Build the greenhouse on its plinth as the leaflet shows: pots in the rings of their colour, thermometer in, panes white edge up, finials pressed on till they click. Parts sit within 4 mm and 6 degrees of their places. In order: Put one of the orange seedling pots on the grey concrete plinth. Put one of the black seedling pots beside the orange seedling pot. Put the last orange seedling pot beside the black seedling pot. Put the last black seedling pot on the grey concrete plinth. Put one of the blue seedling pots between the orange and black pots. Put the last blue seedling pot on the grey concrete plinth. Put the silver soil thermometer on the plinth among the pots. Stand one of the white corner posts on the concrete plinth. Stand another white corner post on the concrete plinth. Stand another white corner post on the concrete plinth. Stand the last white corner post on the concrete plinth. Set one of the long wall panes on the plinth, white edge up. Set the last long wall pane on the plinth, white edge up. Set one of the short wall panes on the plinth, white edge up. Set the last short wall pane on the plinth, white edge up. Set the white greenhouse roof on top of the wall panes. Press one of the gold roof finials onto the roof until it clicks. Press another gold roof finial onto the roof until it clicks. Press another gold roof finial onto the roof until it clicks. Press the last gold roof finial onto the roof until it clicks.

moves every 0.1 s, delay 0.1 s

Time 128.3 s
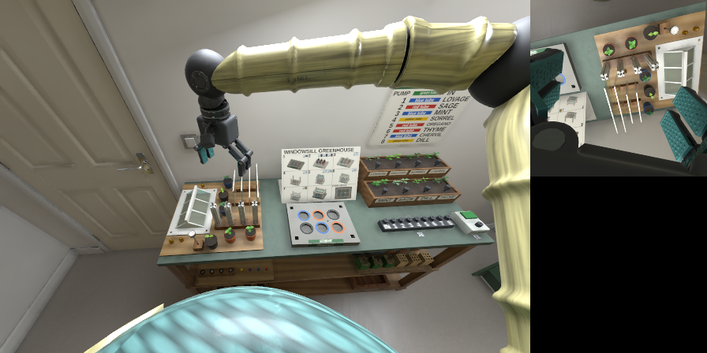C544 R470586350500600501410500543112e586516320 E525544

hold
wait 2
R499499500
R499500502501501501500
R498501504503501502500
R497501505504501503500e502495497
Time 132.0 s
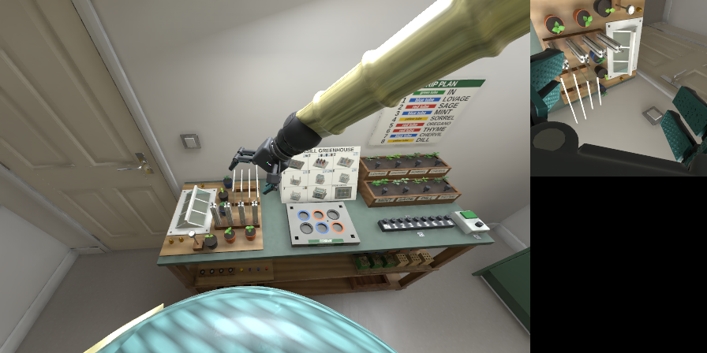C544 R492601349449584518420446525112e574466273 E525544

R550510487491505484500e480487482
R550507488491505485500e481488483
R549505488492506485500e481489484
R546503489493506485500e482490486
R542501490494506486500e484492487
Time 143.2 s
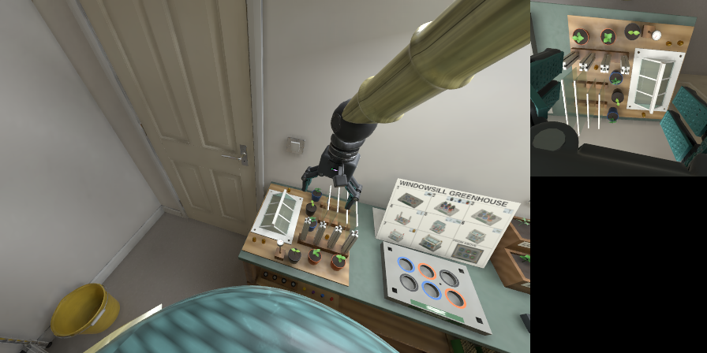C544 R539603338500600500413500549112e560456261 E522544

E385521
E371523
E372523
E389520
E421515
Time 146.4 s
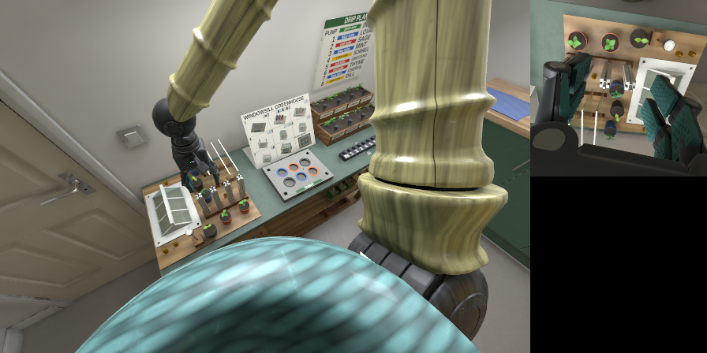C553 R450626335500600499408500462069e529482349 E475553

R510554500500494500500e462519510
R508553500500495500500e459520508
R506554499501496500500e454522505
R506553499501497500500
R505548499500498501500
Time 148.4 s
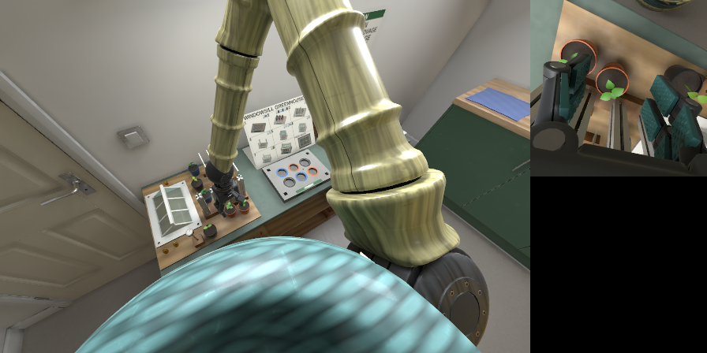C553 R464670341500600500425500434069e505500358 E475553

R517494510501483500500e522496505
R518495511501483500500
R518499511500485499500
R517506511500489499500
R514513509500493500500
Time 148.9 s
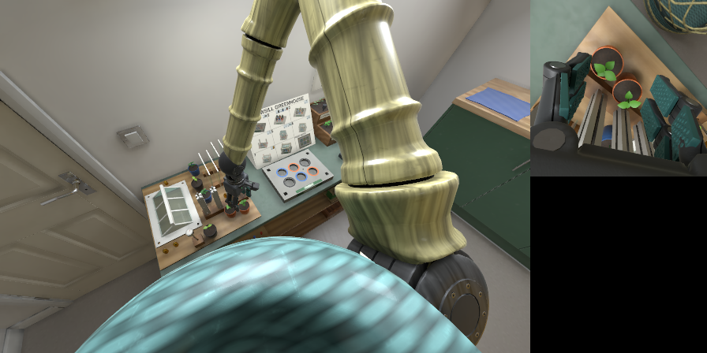C553 R474668347500600500448500415069e515499361 E475553

R508514505500496500500
R503512502
hold
hold
hold
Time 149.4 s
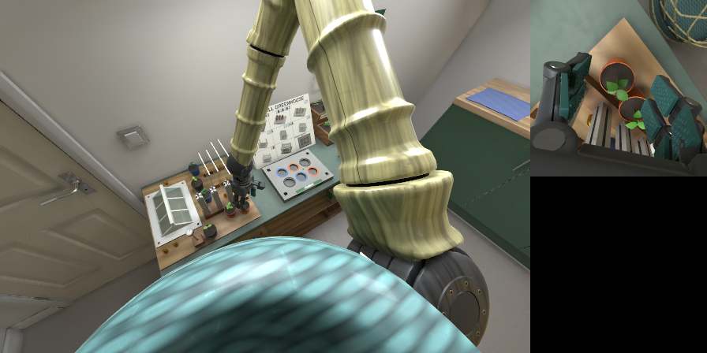C553 R477673349500600500452500412069e514503363 E475553

R499500499
hold
R499502500
R499509499e498510506
R498518499e496519511
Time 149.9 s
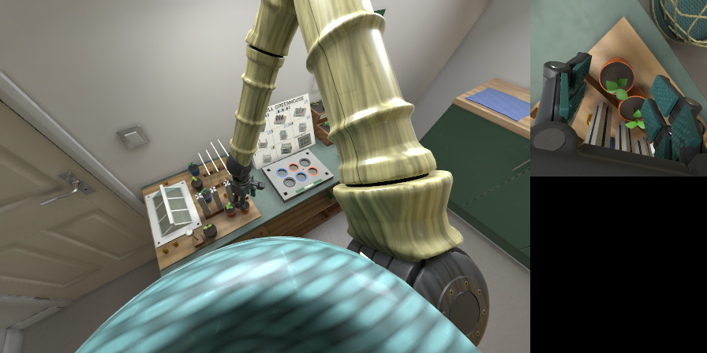C553 R477674349500600500452500412069e513504364 E475553

R499526499
R500530499
R500525499
R500516500
R500507500
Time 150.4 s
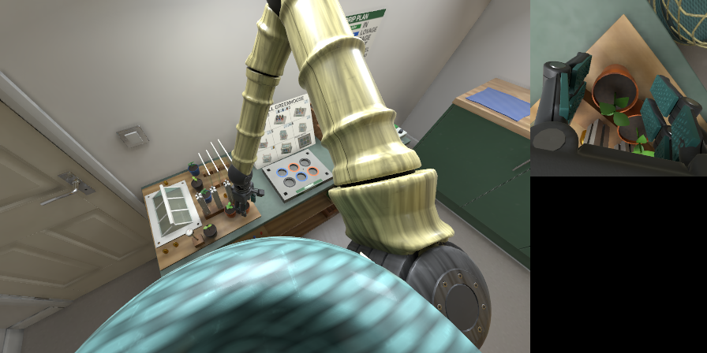C553 R476687348500600500452500412069e512518371 E475553

hold
R499500499
R500500499500500500477
hold
R500500500
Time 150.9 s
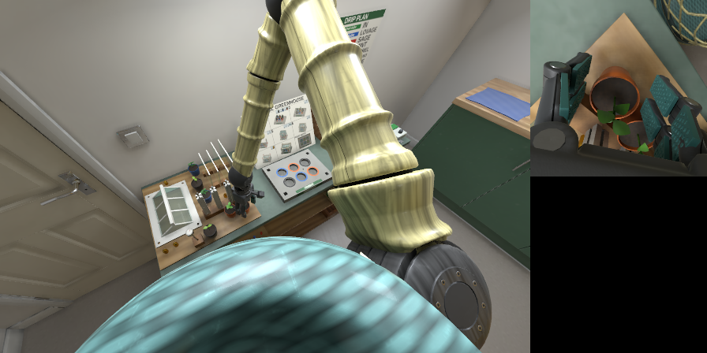C553 R476688348500600500452500412055e512519372 E475553

hold
R500499500
R500491500
R503482502500501500490
R513475507
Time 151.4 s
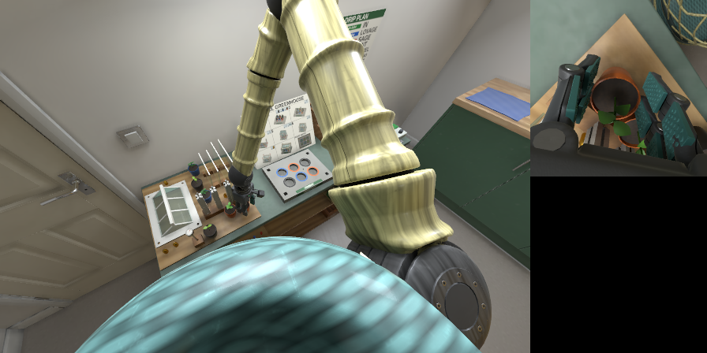C553 R477685349500600500452500412052e513515370 E475553

R525473514500503500500
R535477521500505500500
R542483525500506500500
R544487527500507499500
R545490528500509499500
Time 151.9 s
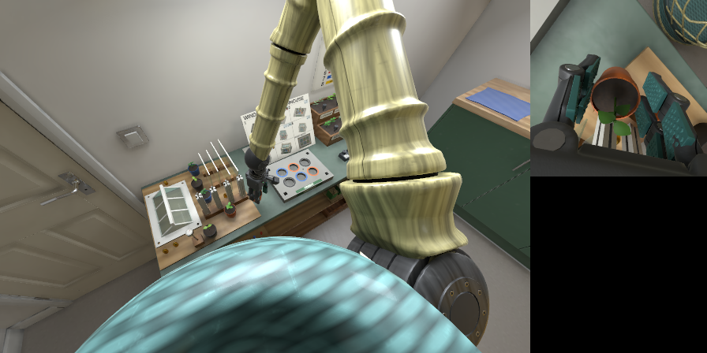C553 R495674360499600500444499417052e528501365 E475553

R545492527501510499500
R545494527501510499500e549496500
R547494528500510499500e557499500
R548496527500511500500e560502499
R547496528500511500500e559504497
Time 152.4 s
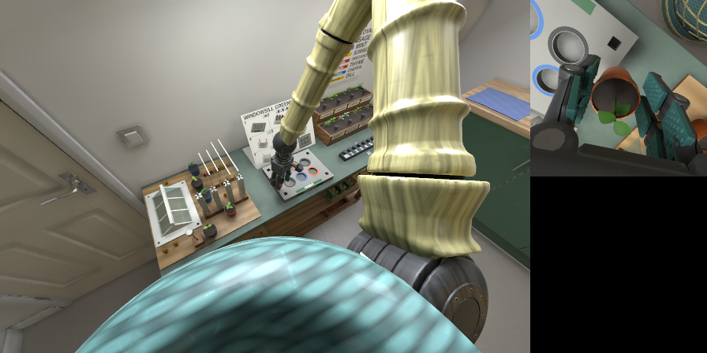C553 R520670374499600500429500429052e556499364 E475553

R545497527500511499500e556506495
R545497527501510499500e554507492
R546499527501510499500e552508490
R546500528500510499500e549511490
R545502527500509499500e545513490
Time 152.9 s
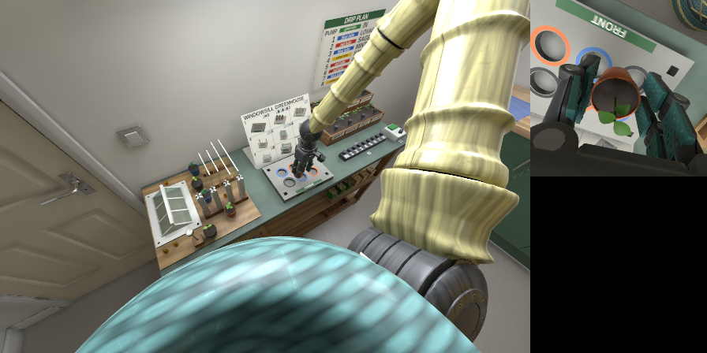C553 R545670389500600500417499444052e588504360 E475553

R544504527501507499500e540514491
R541508524501506500500
R532513519500504500500
R522517513500503499500
R511517507
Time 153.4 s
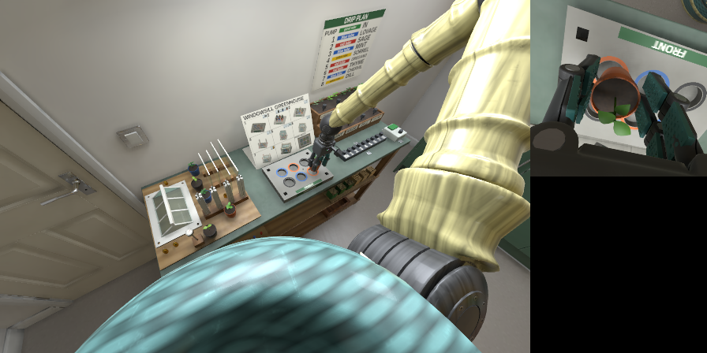C553 R564676401500600499412499453052e604514358 E475553

R502513502
R498506500
hold
hold
hold
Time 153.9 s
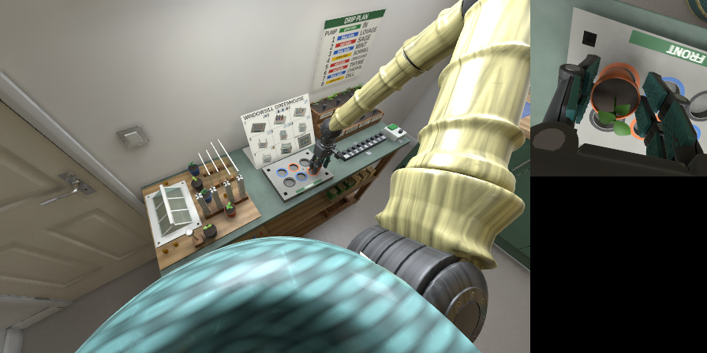C553 R565679401500600500412500453052e602516360 E475553

R495502501
R491506501e495506506
R493510501
R498512500501500501500
R500511500
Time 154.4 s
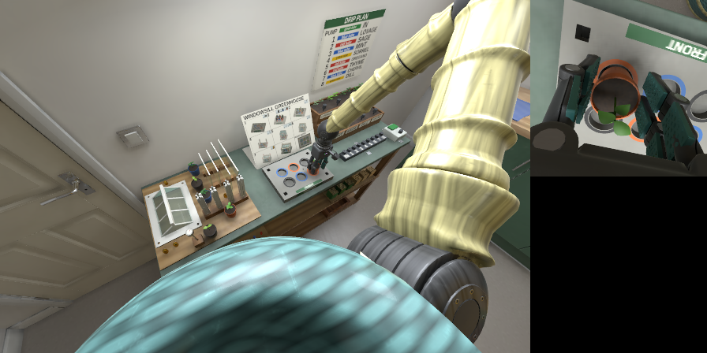C553 R563683402500600500412500453052e600519363 E475553

R500508500
R499503500
hold
hold
hold
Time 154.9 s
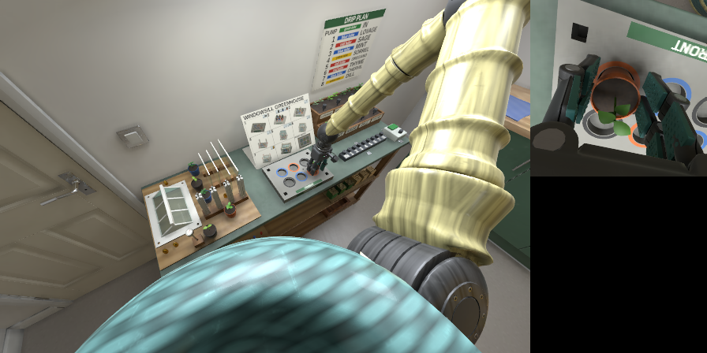C553 R563686402500600500412500453052e599520364 E475553

hold
hold
R499500499500499500510
R499500499500499500506
hold
R500499500
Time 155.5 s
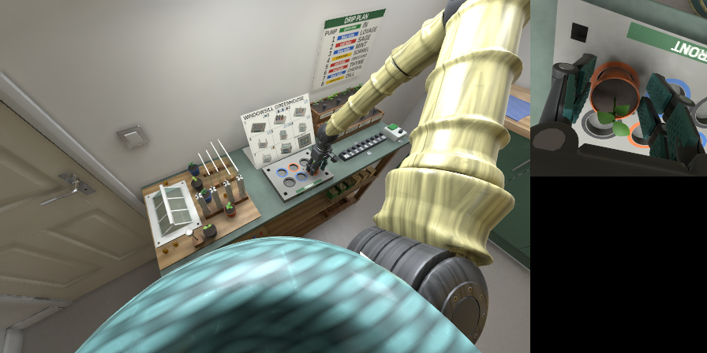C553 R562686402499600500412500452058e599520364 E475553

R500494500
R500485500
R499474499e510484486
R499463499e516479479
R492461498e510477480
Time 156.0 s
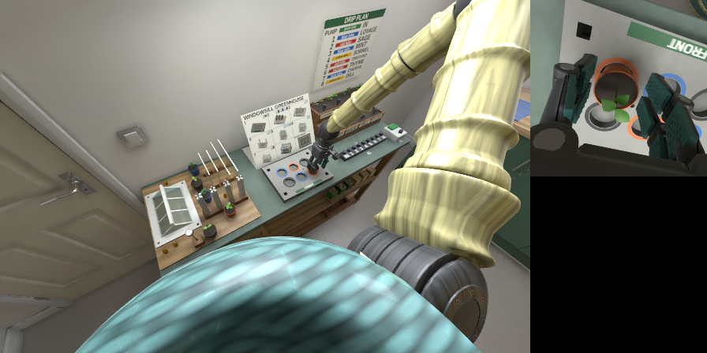C553 R563678402499600501412500452058e603514358 E475553

R480465497e497478488
R466472496e482480497
R454479494e470482504
R448485492e463486509
R445488491e460488510
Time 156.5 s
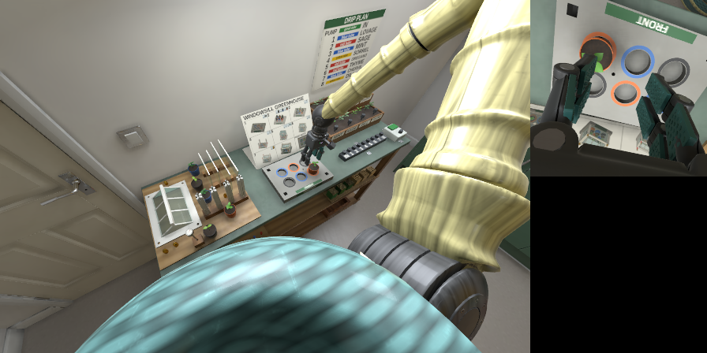C553 R547663400500600501412500452058e593503357 E475553

R444491492500500500510e458491511
R443493492
R442494492
R442495492e458497509
R443496492
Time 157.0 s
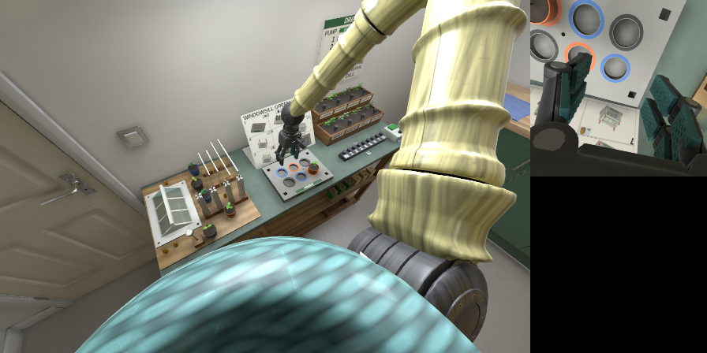C553 R517658395501600501412501452068e567498362 E475553

R444496492
R444497492
R443498492e462504505
R443498491499499501500e465506505
R444498492e462506503
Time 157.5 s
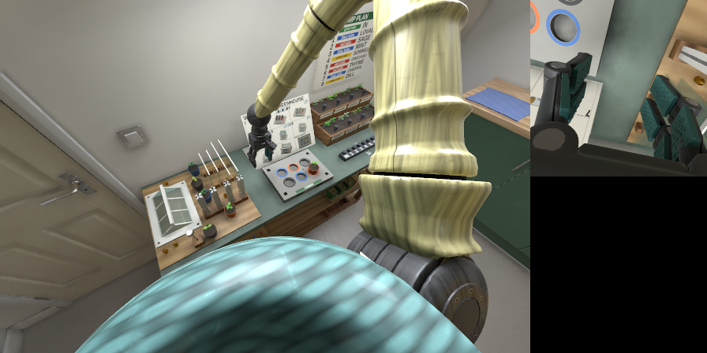C553 R487657391501600500412501452068e544499365 E475553

R444498493e461505501
R444498492e462507500
R444498491e462507499
R444498491e462508499
R444498492e462509498
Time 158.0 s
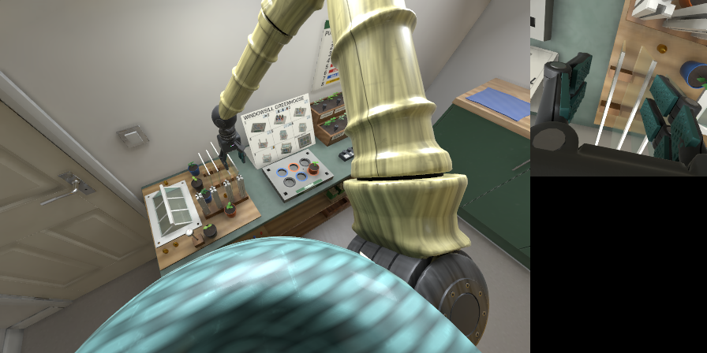C553 R457656387501600500413500451068e522502365 E475553

R444499492e463511497
R443499492e463512496
R444500492e463514496
R448507493e463518497
R456521493e463525499
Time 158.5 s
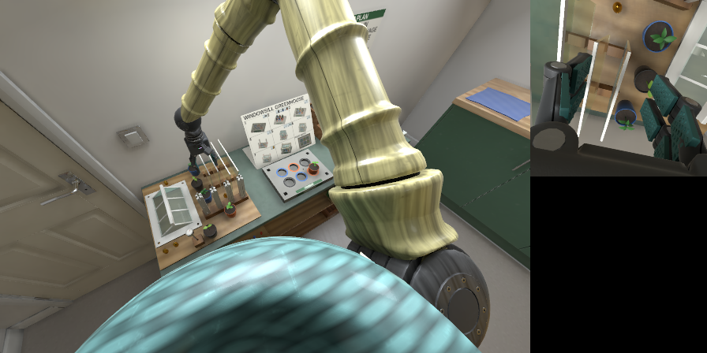C553 R426656383501600500413500451068e501510363 E475553

R468531495e468528501
R481536497
R492531499
R499522500
R501512500
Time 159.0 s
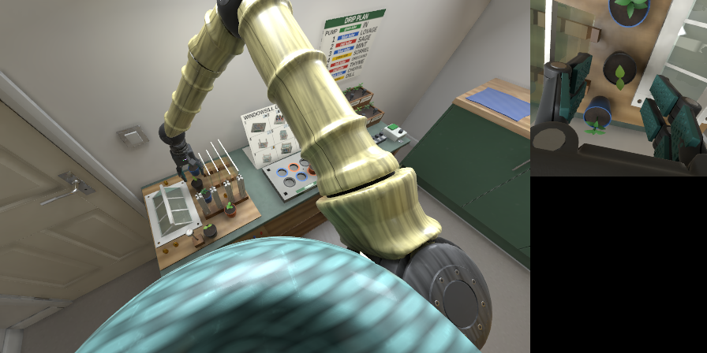C553 R414671381501600500413500451068e489523364 E475553

R501505500
hold
hold
hold
R501500500
R501500501
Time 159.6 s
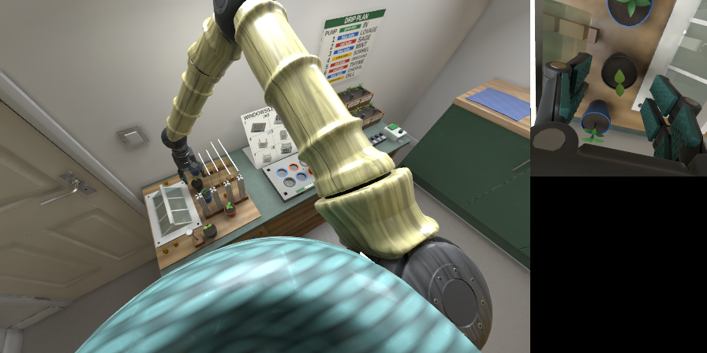C553 R414673381500600500413500451068e488523364 E475553

R501500501
hold
hold
hold
R497508500
R495518501
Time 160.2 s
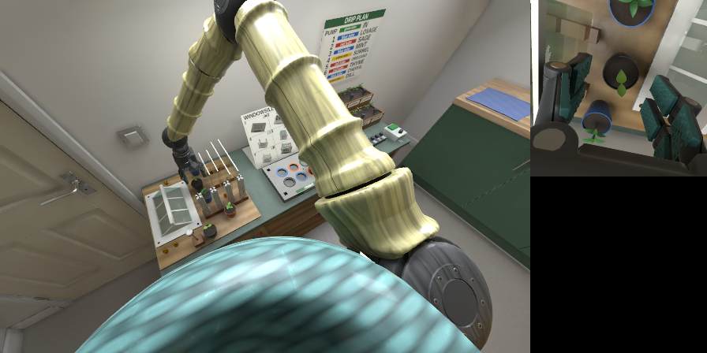C553 R414674382500600500413500451068e488524364 E475553

R496528500e491522505
R499532499
R499526499
R499517499
R500508499
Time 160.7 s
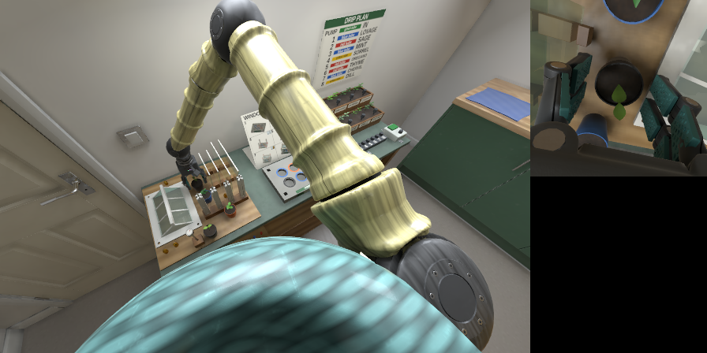C553 R413688381500600500413500451068e483535366 E475553

hold
hold
R500499500500499500478
hold
hold
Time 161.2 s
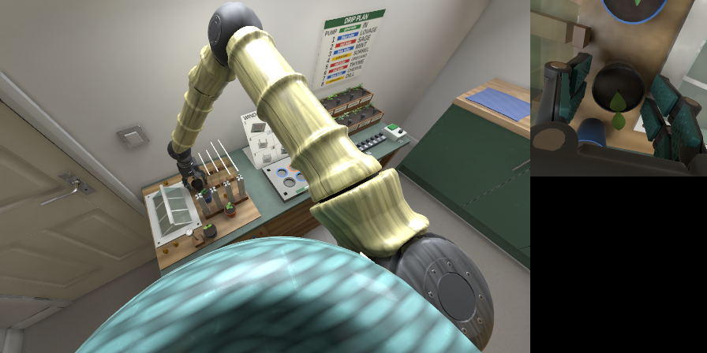C553 R413689382500600500413500451056e483535366 E475553

hold
R500499500
R500491500500500500493
R500479500500500500504
R501463500e514474497
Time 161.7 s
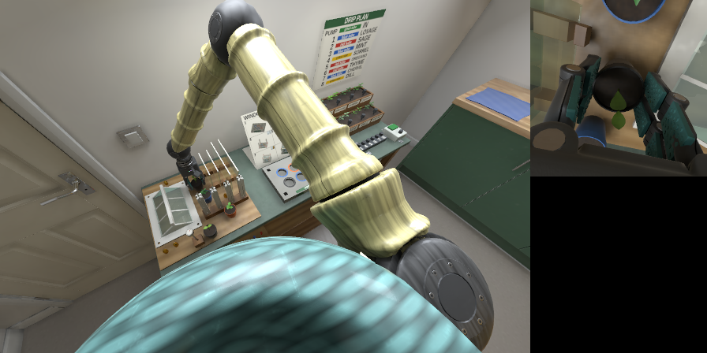C553 R413685382500600500413500451050e484532365 E475553

R503452500e520467497
R504446501e523463495
R507444502e526463494
R512445504e531464495
R517448505e533466496
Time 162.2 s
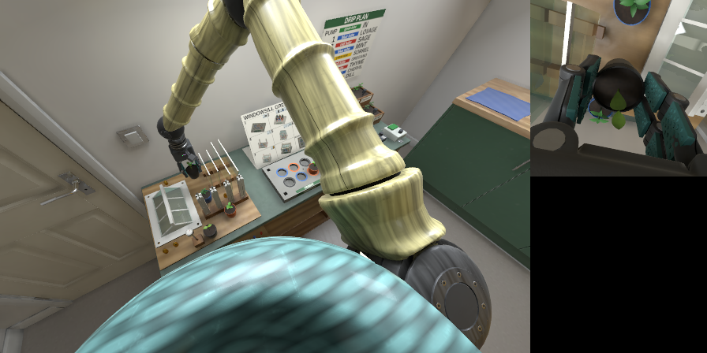C553 R416657383500600501413500451050e497512362 E475553

R527460507e536472498
R536474510e538479501
R545488513e540486504
R551497515500501500500e540490506
R554502515e541493506
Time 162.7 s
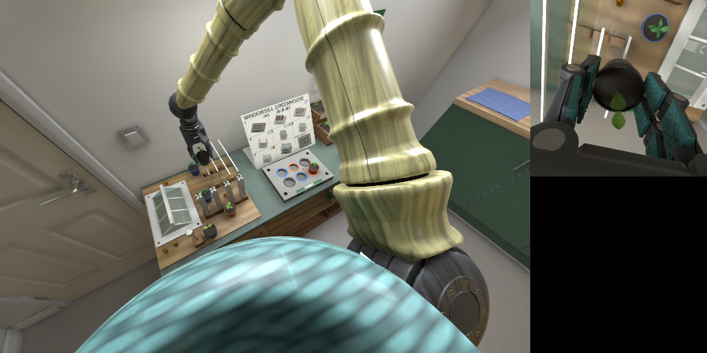C553 R437645388499600500413500451050e517502363 E475553

R555501515e541494505
R555502515e542495504
R555502515e541496503
R556502515e542497502
R555501515e543498500
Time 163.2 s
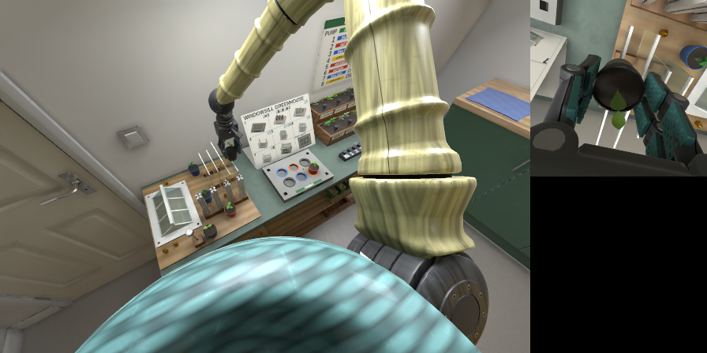C553 R466646396499600500413499451050e540499365 E475553

R554501515500501499500e543500499
R554502515e542501499
R555502515e543502498
R554503515e542503496
R554505515e541505496
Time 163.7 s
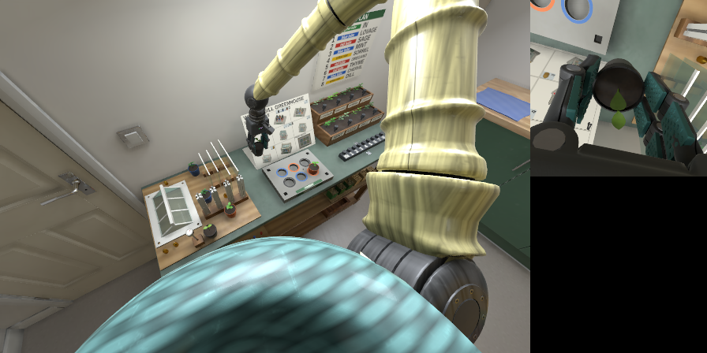C553 R496647404499600500412499452050e565500364 E475553

R553505515e540506495
R554507514e540509495
R553509514e539511494
R553511515e537512495
R552514514e534514496
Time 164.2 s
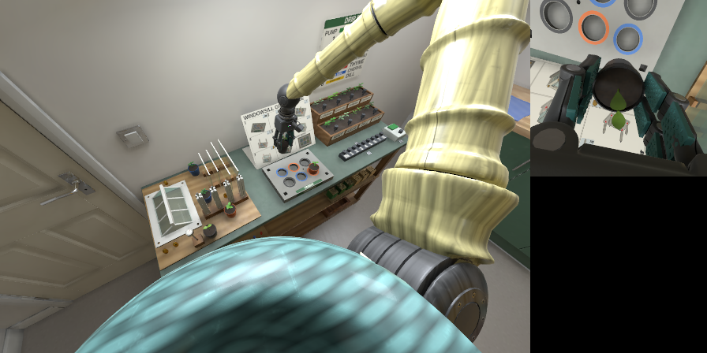C553 R524652413499600500412499452050e587505361 E475553

R552518514501501499500e532517497
R549523513e529520498
R543530512
R537536510
R525537507
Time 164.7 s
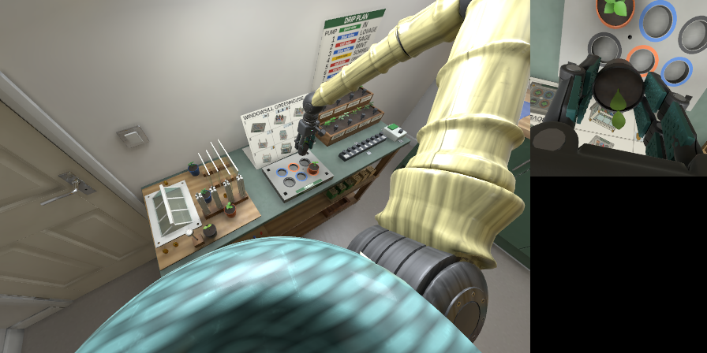C553 R549666420500600500412500452050e601517362 E475553

R513535503e499522512
R504526500
R500517499
R499507499
R499501499500500500500
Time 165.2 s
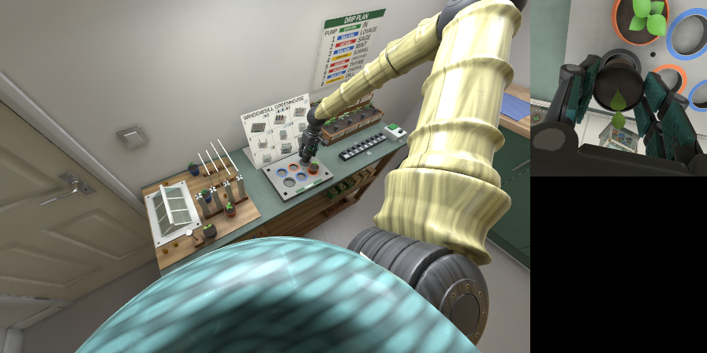C553 R553679420500600500412500452050e600525366 E475553

R498498500
hold
hold
hold
hold
R498498499
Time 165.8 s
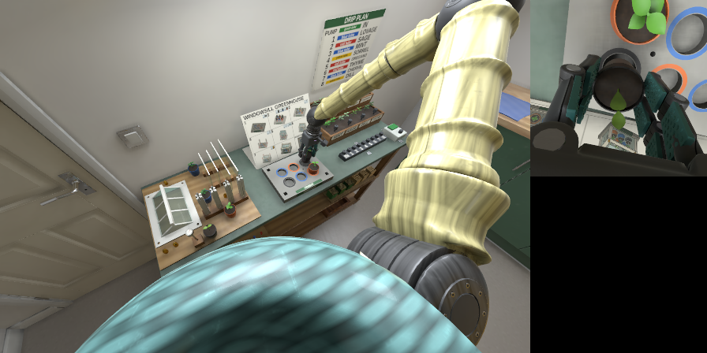C553 R553679420500600500412500452050e600525366 E475553

hold
hold
hold
R500505499
R500510499
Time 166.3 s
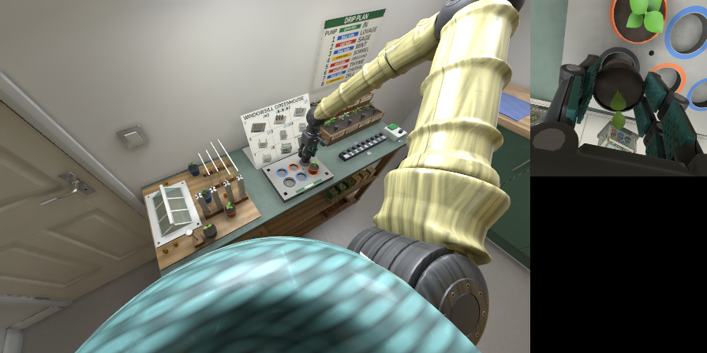C553 R552679420500600500412500452050e599525367 E475553

R500513499
R500513499
R500510499
R499507499
hold
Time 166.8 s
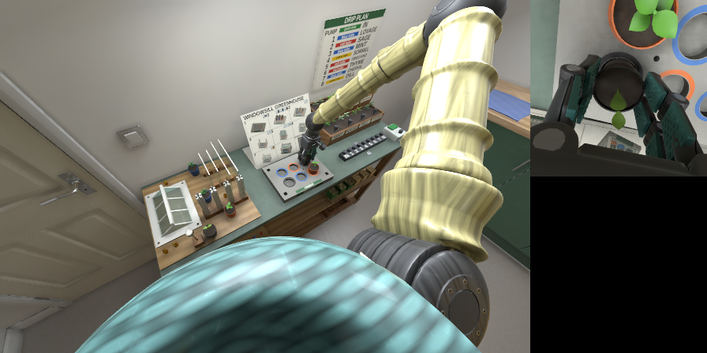C553 R553686420500600500412500452050e597529369 E475553

hold
hold
R500499500
R500500500500500500510
R499500500500500500507
hold
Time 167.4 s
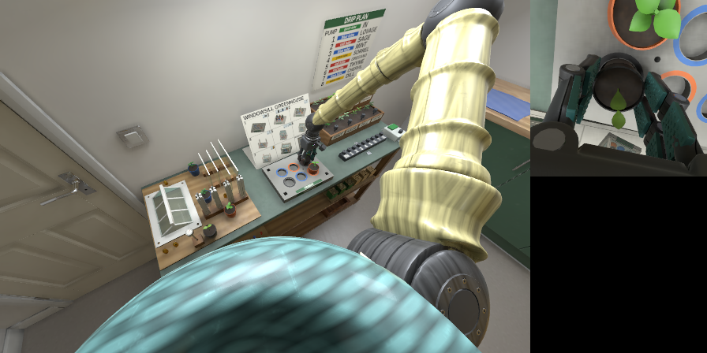C553 R552686420500600500412500452058e596529370 E475553

hold
R500497499e505501498
R500489499
R500480499
R499470499
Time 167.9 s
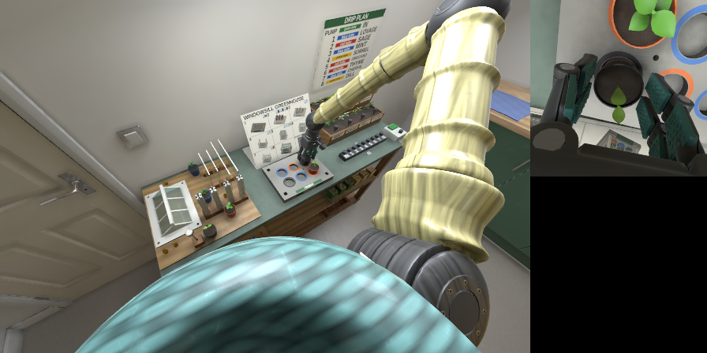C553 R552682420500600500412500452058e598526367 E475553

R498463498e511479485
R492465491e507477485
R485472480e498476488
R477479470501500500500e489472490
R470481462501500501500
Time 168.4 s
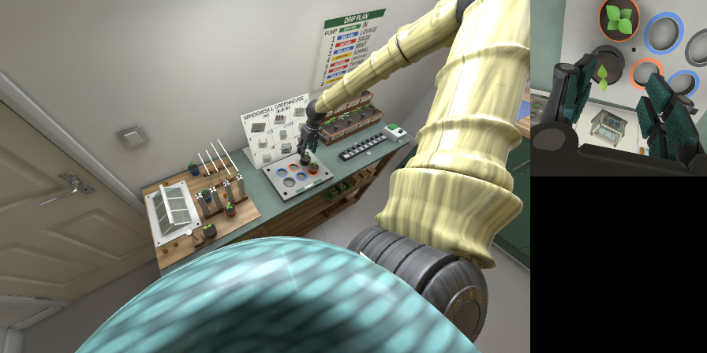C553 R547666413499600502412500452058e599513360 E475553

R466483456501500501500
R464485456502500501510e465467494
R463487457502500501500e459469495
R461488459502500502500e453470495
R460489460502500502500e444470494
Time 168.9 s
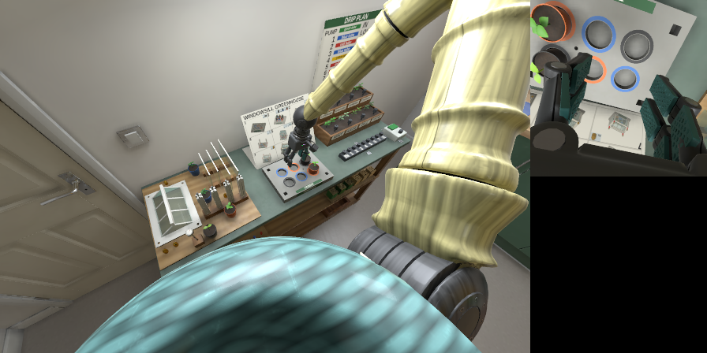C553 R528658390497600506412500453068e578495357 E475553

R459490460502500502500e439472492
R457490461502500502500e451481493
R455490463502500502500e457486493
R455491466503500502500e460489493
R454492468503500502500e469494495
